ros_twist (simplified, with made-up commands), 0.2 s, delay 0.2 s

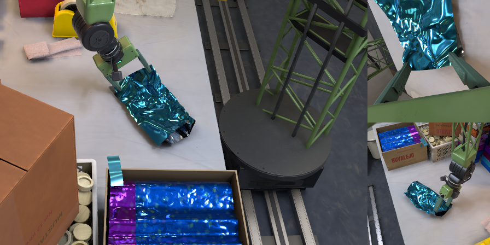R 681 -150 795, -49 12 -86, 83 -24 -50, 92. Base. Camera 1372 685 1821, -51 -44 -74, -75 65 13

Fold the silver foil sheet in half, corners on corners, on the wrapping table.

twist: {linear: {x: 0.000, y: 0.000, z: 0.000}, angular: {x: 0.00, y: 0.00, z: 0.00}}
gripper: {position: 0.092}
cmd_vel: {linear: {x: 0.000, y: 0.000}, angular: {z: 0.00}}
